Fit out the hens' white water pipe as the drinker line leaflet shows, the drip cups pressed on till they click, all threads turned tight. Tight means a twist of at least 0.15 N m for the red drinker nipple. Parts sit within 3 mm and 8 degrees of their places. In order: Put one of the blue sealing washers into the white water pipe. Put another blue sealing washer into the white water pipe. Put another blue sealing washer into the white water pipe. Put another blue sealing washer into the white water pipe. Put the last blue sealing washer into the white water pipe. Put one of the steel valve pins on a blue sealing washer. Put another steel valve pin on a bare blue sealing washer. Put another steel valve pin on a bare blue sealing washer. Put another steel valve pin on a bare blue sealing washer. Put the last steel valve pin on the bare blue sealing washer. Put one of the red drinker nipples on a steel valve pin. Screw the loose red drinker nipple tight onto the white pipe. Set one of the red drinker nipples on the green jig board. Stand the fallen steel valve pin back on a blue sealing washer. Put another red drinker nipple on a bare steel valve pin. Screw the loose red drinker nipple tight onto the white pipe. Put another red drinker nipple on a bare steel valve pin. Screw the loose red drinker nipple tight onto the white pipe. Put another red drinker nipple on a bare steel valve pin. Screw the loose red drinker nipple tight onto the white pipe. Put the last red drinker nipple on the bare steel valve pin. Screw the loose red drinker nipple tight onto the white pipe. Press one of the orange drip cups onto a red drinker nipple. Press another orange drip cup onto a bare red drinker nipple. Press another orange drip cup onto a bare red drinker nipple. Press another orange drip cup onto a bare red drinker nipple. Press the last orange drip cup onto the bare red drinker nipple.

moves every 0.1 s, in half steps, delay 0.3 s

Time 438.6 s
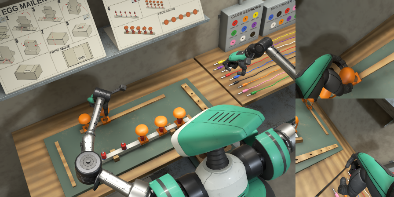C545 R573780563500600500420500559018t517524607i517570608m506544574r490540566l479539559e644765491 L420799532500600500547500412047t515484624i524423625m506421625r490460564l479461557e423758425

L525448439r500500497l500500498e484478448
L534448418e478482434
L538454410t502466490i498516497m500517495r500499497l500499498e481488427
L540460406e482494426
L540464406e486496428
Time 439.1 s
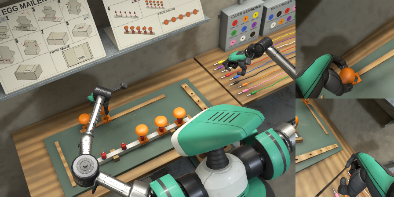C545 R573780563500600500420500559018t517524607i517570608m506544574r490540566l479539559e644765491 L423789524499600501547501412044t515484624i524425625m506424625r490460559l479460554e422755420

L541464405t503466490r499499499l500499499e489500428
L540466403e494500435
L540470403e496504434
L539476409r500498499
L530496430
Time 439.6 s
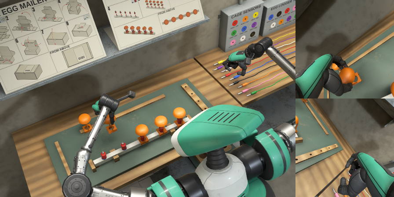C545 R573780563500600500420500559018t517524607i517570608m506544574r490540566l479539559e644765491 L433779500499600501547501412044t515483624i524425625m507423625r490459557l478459552e418753401

L519514456
L509516481
hold
hold
hold
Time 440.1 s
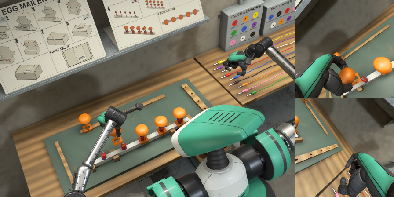C545 R573780562500600500420500559018t517524607i517570608m506544574r490540566l479539559e644765491 L441777482499600501547501412044t515483624i524425625m507423625r490457556l478458551e417756387

L513506508496500498500
L525518517495500496500
L525534517495500496500
L517546512496498498500
L506548505
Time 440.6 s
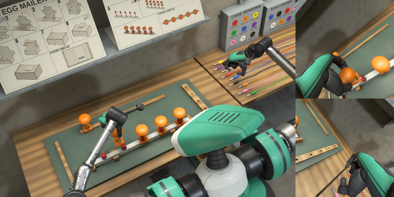C545 R573780562500600500420500559018t517524607i517570608m506544574r490540566l479539559e644765491 L442779483500600499547499412044t515483624i524425625m507423625r490457556l478458551e417756388

L503542500
L502536499
L500526500
L499522498e502500496
L499518498
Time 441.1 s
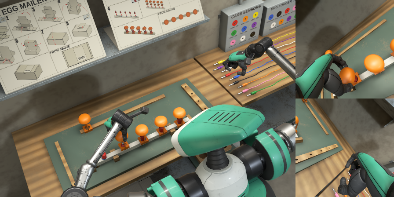C545 R573780562500600500420500559018t517524607i517570608m506544574r490540566l479539559e644765491 L446789485502600496548496412046t515484624i525424626m507422626r490457556l478458551e417757391

L500510500t505464490m499518494
hold
L500506500
hold
L500506500
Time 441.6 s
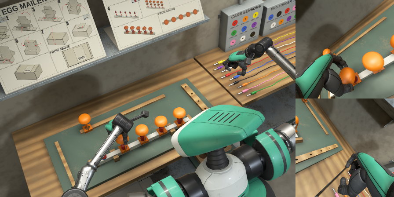C545 R573780562500600500420500559018t517524607i517570608m506544574r490540566l479539559e644765491 L446793485502600497548496412047t515485624i525424626m506422625r490457556l478458551e416758390

L500510500
L500516500
L500522500
L500528500
L500532500t502464490
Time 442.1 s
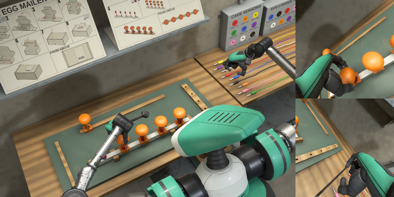C545 R573780562500600500420500559018t517524607i517570608m506544574r490540566l479539559e644765491 L445793485502600497548497412047t516485624i524424626m505423625r490457556l478458551e416758390

L501534502
hold
hold
L500524500
L500514500
L501506502
